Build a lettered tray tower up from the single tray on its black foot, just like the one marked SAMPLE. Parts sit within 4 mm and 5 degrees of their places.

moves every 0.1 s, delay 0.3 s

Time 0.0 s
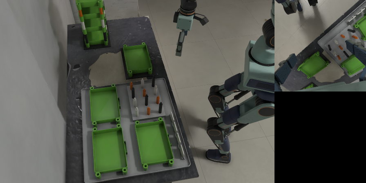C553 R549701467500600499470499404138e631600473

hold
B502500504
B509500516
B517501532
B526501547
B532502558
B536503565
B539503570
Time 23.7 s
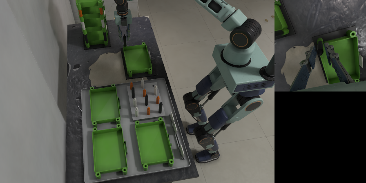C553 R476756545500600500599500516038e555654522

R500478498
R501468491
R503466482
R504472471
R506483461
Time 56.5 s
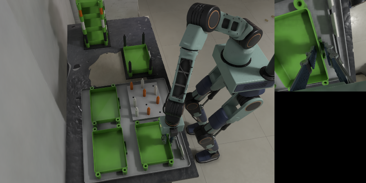C553 R534775381500600500599500516023e556636432

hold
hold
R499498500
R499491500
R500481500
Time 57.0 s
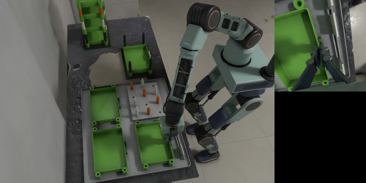C553 R534775381500600500599500516002e556636432

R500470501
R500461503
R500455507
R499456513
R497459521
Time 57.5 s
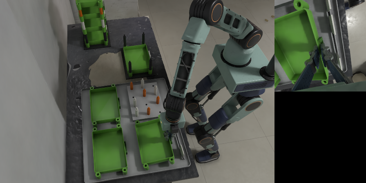C553 R534763382500600499599500516007e560629437

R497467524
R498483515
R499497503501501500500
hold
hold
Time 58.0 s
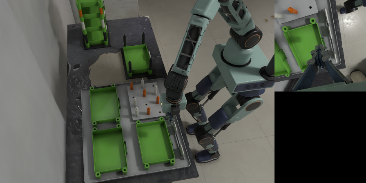C553 R533744391500600499599500516000e568617449

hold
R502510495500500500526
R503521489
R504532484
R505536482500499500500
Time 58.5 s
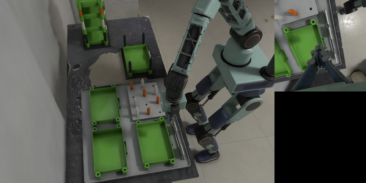C553 R533746390500600500599500515000e567618447

R505531485
R503521489
R502510495
hold
hold
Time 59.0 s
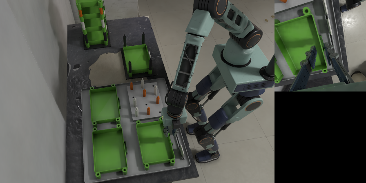C553 R535762382500600500599500516026e561628437

hold
hold
R500509500
R500518501
R500523501
R500524500
